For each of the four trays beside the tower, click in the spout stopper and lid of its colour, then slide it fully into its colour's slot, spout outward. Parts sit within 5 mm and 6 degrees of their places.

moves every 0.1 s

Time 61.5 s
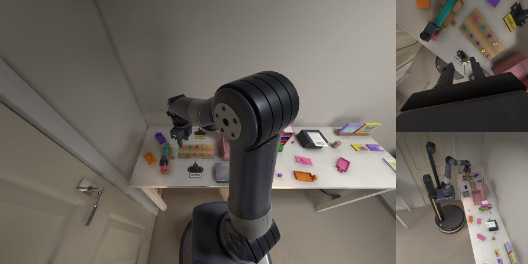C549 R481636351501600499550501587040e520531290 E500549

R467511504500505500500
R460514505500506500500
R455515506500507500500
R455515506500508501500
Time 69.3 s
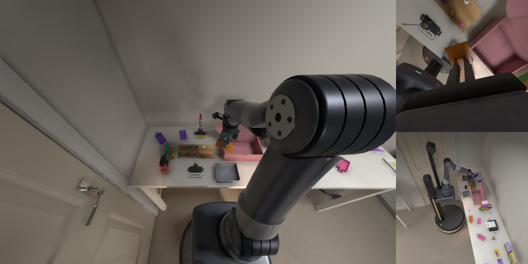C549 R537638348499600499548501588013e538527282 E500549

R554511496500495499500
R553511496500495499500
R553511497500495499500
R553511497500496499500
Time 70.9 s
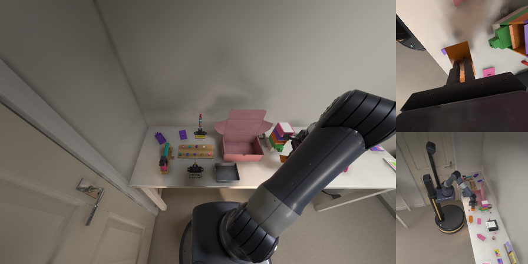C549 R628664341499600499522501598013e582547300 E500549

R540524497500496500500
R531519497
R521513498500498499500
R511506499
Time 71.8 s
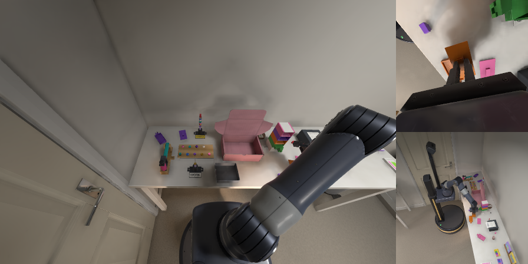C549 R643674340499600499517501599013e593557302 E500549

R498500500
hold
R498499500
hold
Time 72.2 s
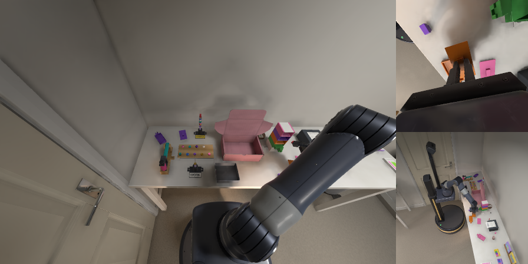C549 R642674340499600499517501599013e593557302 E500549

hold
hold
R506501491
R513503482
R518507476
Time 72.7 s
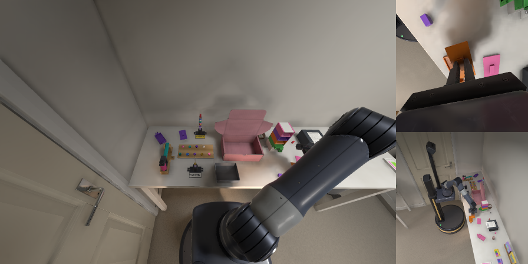C549 R646675335499600500517501599013e595557301 E500549

R519510474500499499500
R514513479
R507514488
R503513495
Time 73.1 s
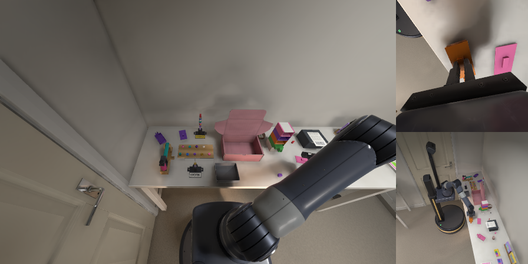C549 R651681327500600499516501599013e600560297 E500549

R501511498
R500509500
R499510500
R499513500
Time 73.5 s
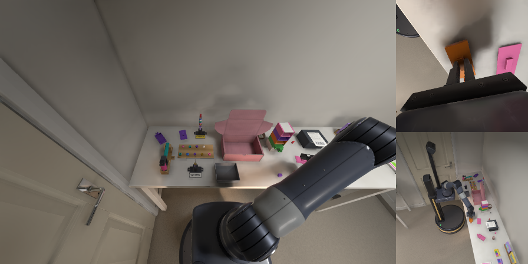C549 R652683328500600499516501599013e602563298 E500549

R499516500
R499517500
hold
hold
R499508500
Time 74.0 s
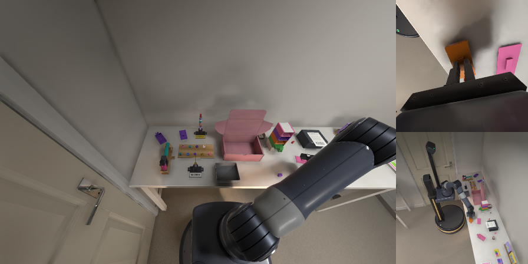C549 R652683328500600500516500599013e602563299 E500549

R499501500
R499499500
R499499500500500500527
hold
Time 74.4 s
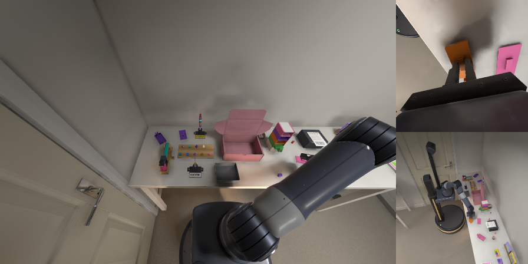C549 R651683327500600499516501599020e601562298 E500549

hold
hold
hold
hold
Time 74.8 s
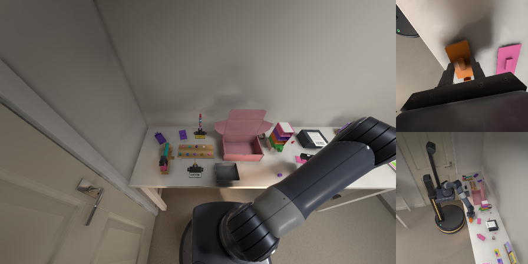C549 R651683327500600499516501599040e601562298 E500549

R499497499
R500489499
R502480499500500501500
R511477498501500506500
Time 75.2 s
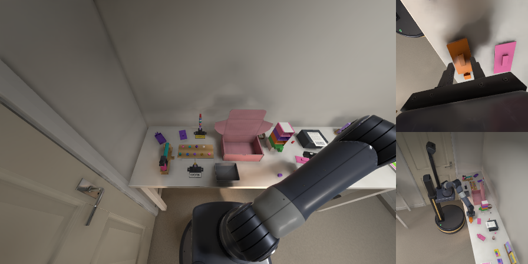C549 R652677327498600500516501599040e600560297 E500549

R521480497502500511500
R525489495502500514500
R524497495502500514500
R519502496502500511500
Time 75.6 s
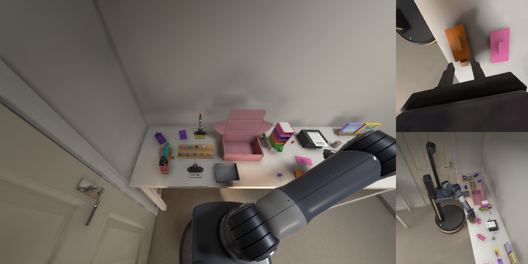C549 R663673325478598503516501599040e608569294 E500549

R513504498502500507500
R506502499501500503500
hold
hold
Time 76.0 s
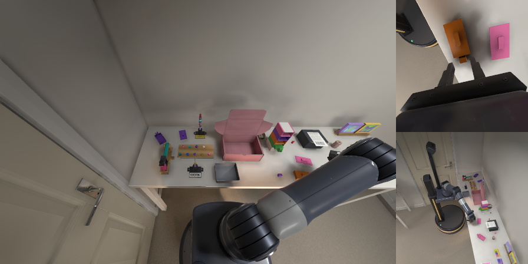C549 R666674325474596504516500599040e613576293 E500549

R499500500
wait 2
R500510500
R500520500
R500523500
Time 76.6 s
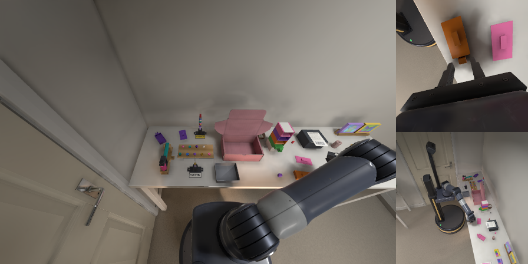C549 R666679325474596504516500599040e614579294 E500549

R500520500500500500500
R499516500
R499511500
R499506499
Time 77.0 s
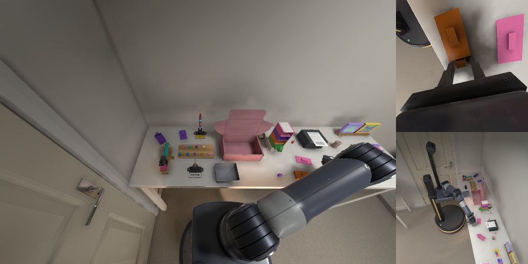C549 R666686325474596504516501599040e616584295 E500549

hold
hold
R499499500500500500460
hold
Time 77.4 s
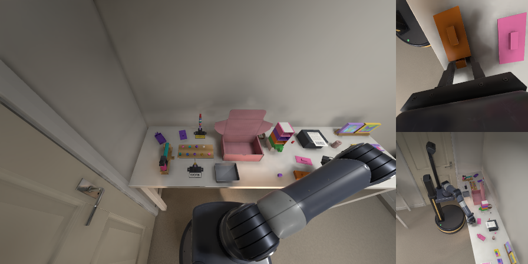C549 R666687325474596504516501599037e616584295 E500549

hold
hold
hold
hold
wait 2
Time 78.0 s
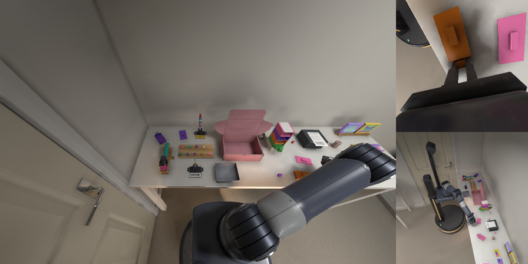C549 R666687325474596504516501599019e616584295 E500549

R498487500500502500500
R494475502500507500500
R486472505500517500500
R478475508500527500500
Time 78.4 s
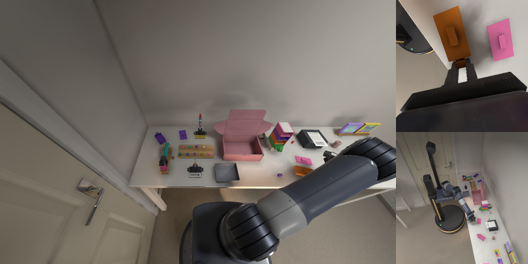C549 R662678327475596508534501594019e612576294 E500549

R475477508500532500500
R474478509500534500500
R474479509500534501500
R474480509500533501500
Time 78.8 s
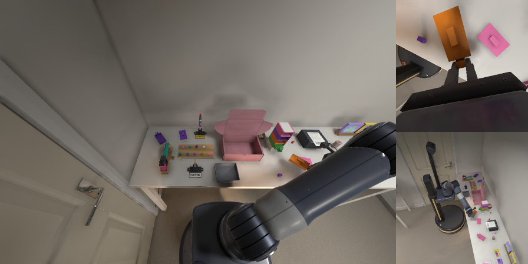C549 R651669331483597519576501564019e603560291 E500549

R475483508500534500500
R475486508500534500500
R476490508500532501500
R478494507500530501500
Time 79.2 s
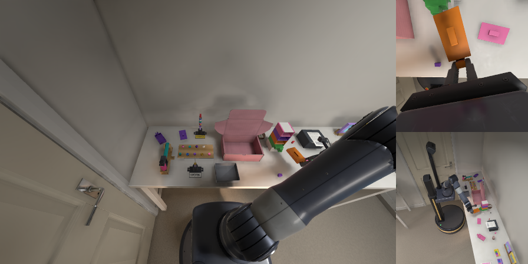C549 R641663335494597524598501520019e591548290 E500549

R483497505500523500500
R488498503500517500500
R494499501500509500500
R498500500
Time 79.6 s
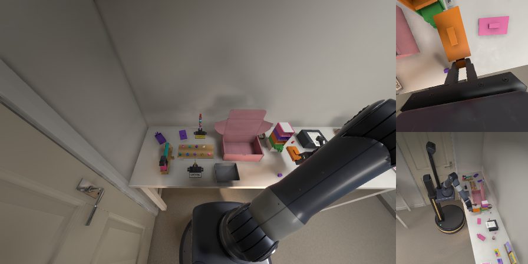C549 R636663336500597525600501498019e586545290 E500549

hold
hold
hold
R489501501
R479502503
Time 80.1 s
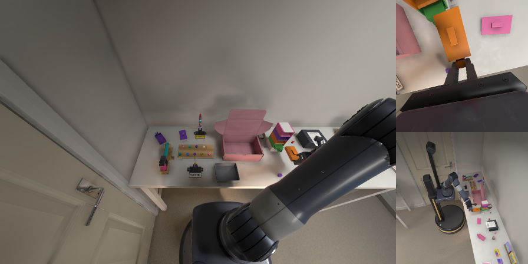C549 R633664336499597525600501499019e585544291 E500549

R477502509501500500500
R480503515
R488502517
R495500516
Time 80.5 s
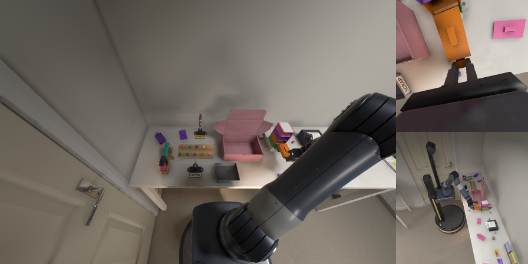C549 R626665343500597525600501499019e582543293 E500549

R499499515
R500499513
R500499507
hold
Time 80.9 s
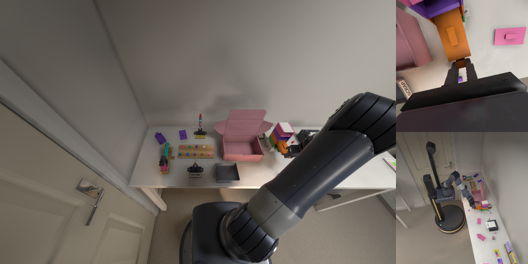C549 R627664347499597525600501499019e582545296 E500549

hold
R500500508
R500500516
R500500520
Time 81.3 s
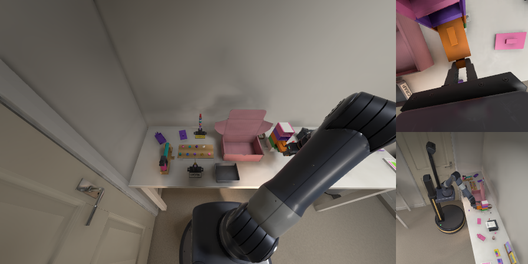C549 R627665352499597525600501499019e582546298 E500549

R500500521
R500500522
R500500521
R500499518
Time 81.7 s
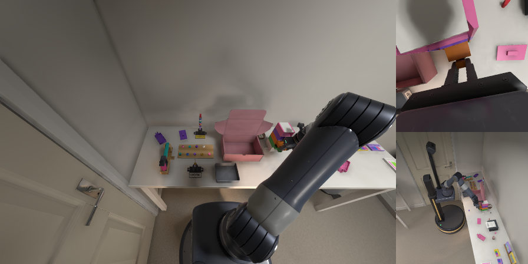C549 R627665361499597525600501499019e583549303 E500549

R499499515
R499499508
hold
R500499503
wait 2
R500499501
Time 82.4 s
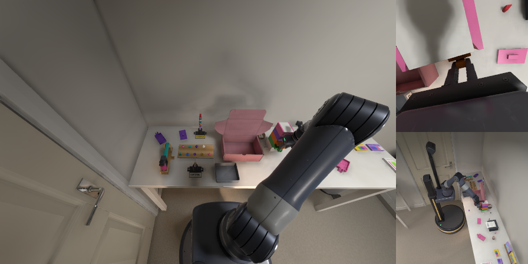C549 R627665364499597525600501499019e583550305 E500549

R500499500501501499521
hold
hold
hold
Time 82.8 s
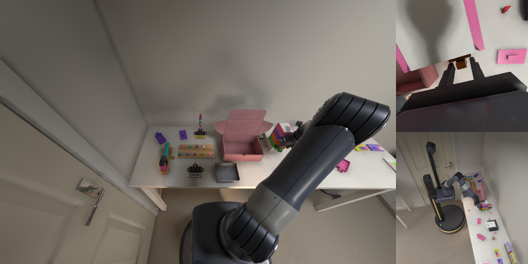C549 R627665364500597525600500498040e583550305 E500549

hold
hold
R499498498
R499490493
R499483486499500500500
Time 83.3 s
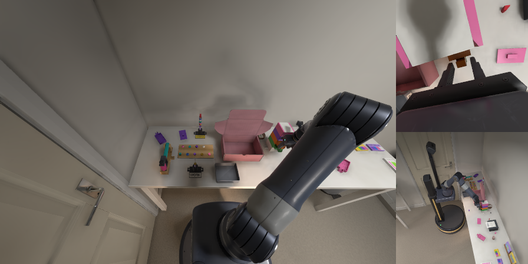C549 R627663362500597526600500498040e582549303 E500549

R495488473496500501500
R491498463493501501500
R488510457491501500500
R486518456489501500500
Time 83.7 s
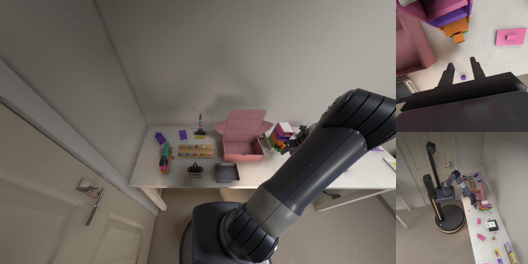C549 R623662348500599516600501497040e579544298 E500549

R486521458489501500500
R488520461490501500500
R491515470492501501500
R493511479494500501500
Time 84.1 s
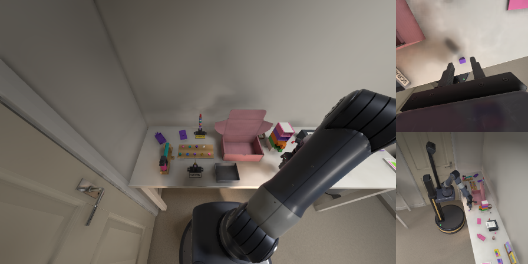C549 R618670331499600502600501495040e580543297 E500549

R496505489497500500500
hold
hold
hold
hold
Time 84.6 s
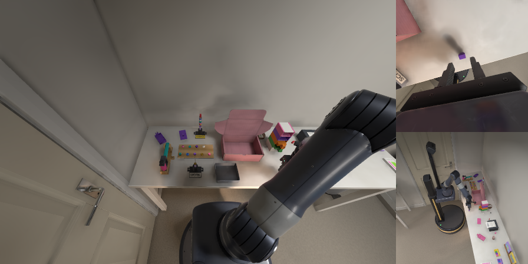C549 R617672328499600499600501495040e580544297 E500549

R499510500500501500500
R499521500500502500500
R500524500
R500521499500501500500
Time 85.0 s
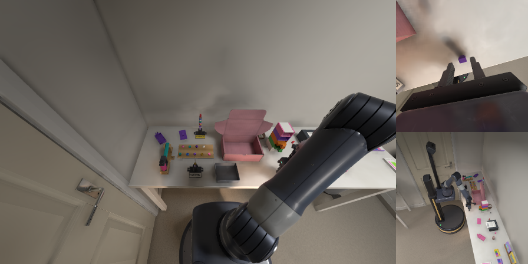C549 R617679329499600499600501494040e584548300 E500549

R500516499
R500511500
R500506500
hold
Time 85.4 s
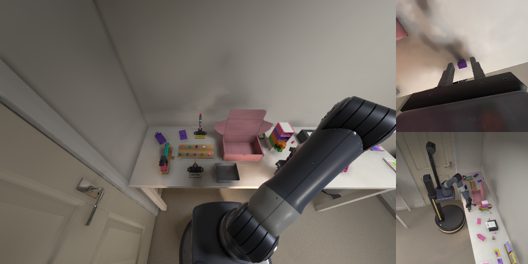C549 R617684328499600499600501493040e586551302 E500549

hold
R499499499500500500460
hold
hold
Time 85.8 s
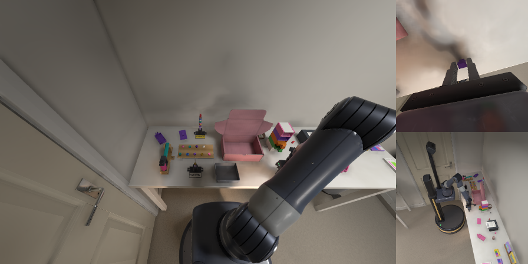C549 R617684328499600499600501493021e586551302 E500549

hold
hold
hold
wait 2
R499488501
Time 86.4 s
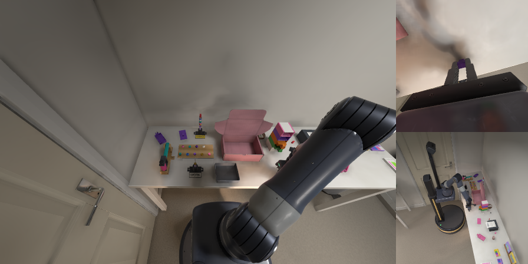C549 R617684328499600499600501493019e586551302 E500549

R495476502500499499500
R484468508500498499500
R474466515500496500500
R468465518500495501500
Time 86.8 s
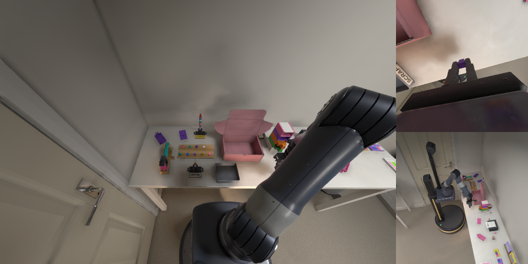C549 R609670333500600499600500497019e577543299 E500549

R466465519500495501500
R465468519500495500500
R464471520500495500500
R463477522500495501500
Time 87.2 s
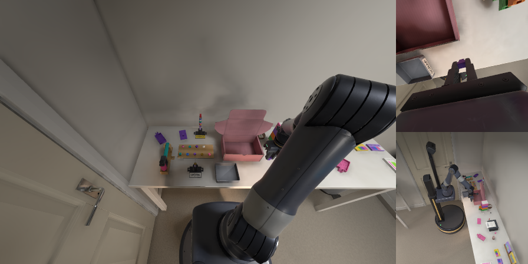C549 R594656342500600499600500505019e563535295 E500549

R464484521500495501500
R470491517500495501500
R479496511
R490498505501499500500
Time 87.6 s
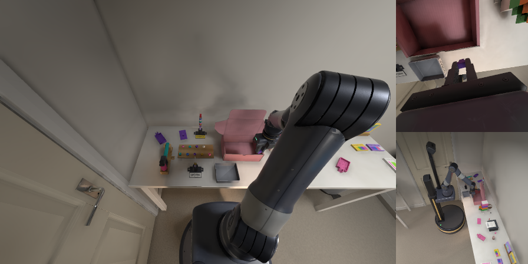C549 R583653349500600499599500510019e556534296 E500549

R497499502
hold
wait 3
R501500499
hold
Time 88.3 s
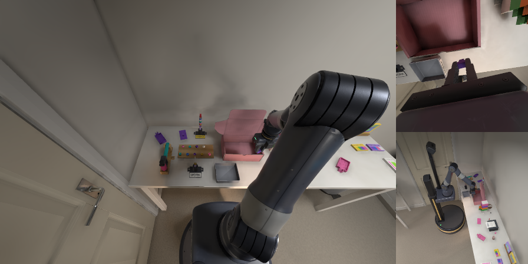C549 R582653349500600499599500511019e556534296 E500549

R501500499
hold
hold
hold
B500508500
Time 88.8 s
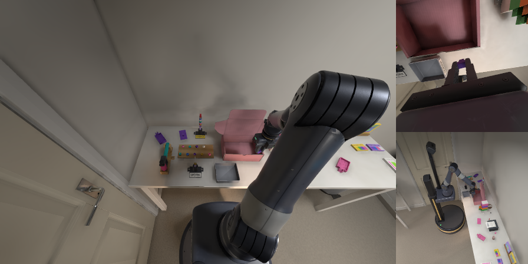C549 R583653349500600499599500511019e556534296 E500549

B500521500
B500535499
B500546499
B501554499
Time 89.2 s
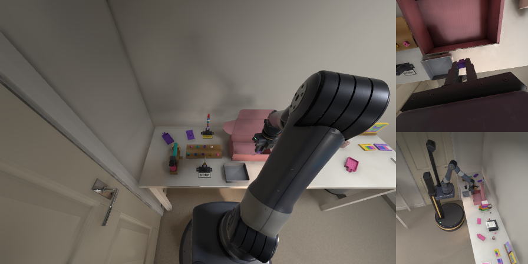C549 R582653349500600499599500511019e558534296 E500549

B501558500
B500557500
B500553499
B500545499
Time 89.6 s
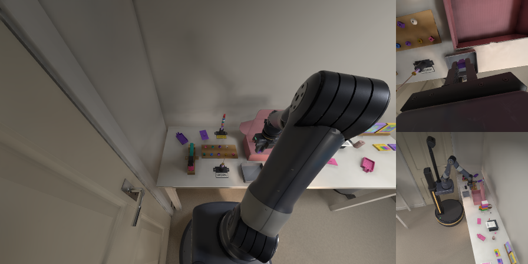C549 R583653349500600499599500511019e559534296 E500549

B500534500
B500520500
hold
hold
